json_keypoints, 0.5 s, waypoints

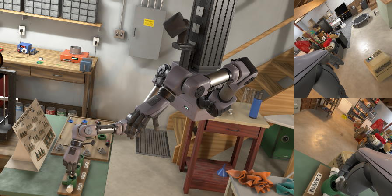R 618 -112 105, 0 0 -100, 64 77 0, 11, tips 16 33 124, 21 59 126, 5 60 125, -12 43 56, -28 40 51. L 592 425 634, 0 0 -100, -100 0 0, 96, tips 15 12 123, 26 -105 124, 5 -106 125, -16 -106 122, -40 -102 103. Base. Camera 1176 1268 1148, -53 -77 -36, -85 51 16
{"right": {"points": [617.2, -112.1, 224.9, 607.7, -123.8, 104.9, 627.7, -99.9, 105.0], "thumb": [15.6, 33.2, 124.4], "index": [21.5, 59.2, 126.0], "middle": [5.0, 59.7, 125.1], "ring": [-11.8, 42.9, 55.6], "little": [-27.7, 40.1, 50.6]}, "left": {"points": [592.3, 424.9, 754.2, 534.5, 424.8, 634.1, 650.5, 424.8, 634.3], "thumb": [15.0, 12.0, 123.1], "index": [25.9, -105.4, 124.4], "middle": [5.0, -106.2, 125.3], "ring": [-16.1, -106.4, 121.7], "little": [-39.7, -102.0, 103.2]}, "base": [0.0, 0.0, 0.000]}

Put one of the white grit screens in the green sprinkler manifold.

{"right": {"points": [617.2, -119.5, 218.4, 611.0, -120.6, 98.1, 623.9, -105.2, 99.0], "thumb": [16.9, 42.1, 122.1], "index": [21.5, 54.5, 124.7], "middle": [5.0, 56.4, 123.9], "ring": [-11.6, 42.6, 55.5], "little": [-27.5, 40.1, 50.5]}, "base": [0.2, 0.2, 0.000]}
